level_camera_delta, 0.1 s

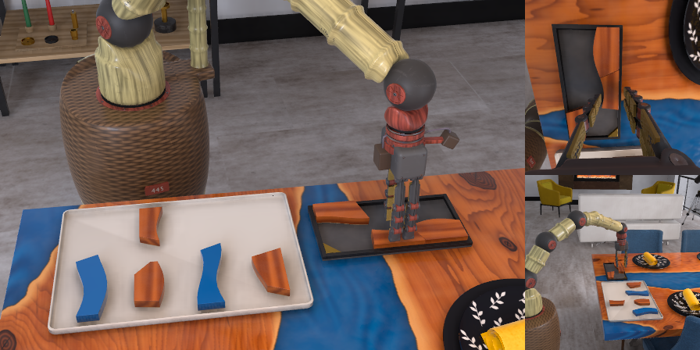R 250 830 930, 4 100 -4, 18 -5 -98, 47. Base. Camera 1678, 0 62 79, 100 -1 0

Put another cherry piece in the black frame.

R491477497489491491530 B500500500
